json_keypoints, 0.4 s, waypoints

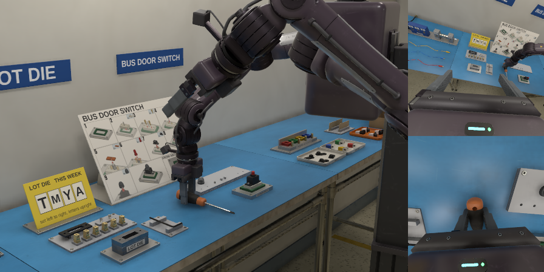R 504 24 917, 0 0 -100, -6 -100 0, 32. L 255 463 1328, 73 -23 -64, -16 -97 16, 110. Base. Camera -199 1287 1510, 44 -86 -26, -89 -46 0
{"right": {"points": [504.5, 24.8, 1036.8, 505.9, 50.3, 916.7, 502.7, -1.4, 916.9]}, "left": {"points": [167.1, 490.3, 1404.7, 244.8, 400.0, 1338.1, 265.5, 526.6, 1317.3]}, "base": [0.0, 0.0, 0.000]}

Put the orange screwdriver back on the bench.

{"right": {"points": [504.5, 25.2, 1033.3, 505.9, 48.8, 913.3, 503.0, 0.7, 913.4]}, "left": {"points": [167.3, 490.3, 1404.5, 245.0, 400.0, 1337.9, 265.7, 526.6, 1317.3]}}
